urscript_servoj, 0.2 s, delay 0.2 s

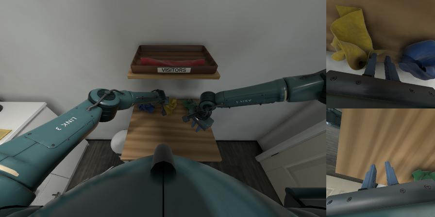R joints 95 38 -124 108 -100 58 -53, 423 -173 95, 6 0 -100, 82 57 5, 23. L joints 74 -5 -120 39 64 -41 -108, 661 20 34, 56 1 -83, -4 100 -1, 20. Torso joints 431. Base. Head 0 48. Camera 108 0 598, 67 0 -74, 0 -100 0
servoj([1.6599, 0.6663, -2.1674, 1.8794, -1.7375, 1.0149, -0.9244]) # right
rq_move(203) # right
servoj([1.2913, -0.0815, -2.0868, 0.6760, 1.1215, -0.7173, -1.8927]) # left
rq_move(208) # left
set_torso([0.431])
set_base([0.000, 0.000, 0.0000])
set_head([0.0011, 0.8375])

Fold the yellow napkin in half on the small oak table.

servoj([1.2309, -0.1273, -2.0715, 0.5450, 1.1431, -0.6786, -1.9680]) # left
set_base([0.000, 0.000, -0.0001])
set_head([0.0034, 0.8361])
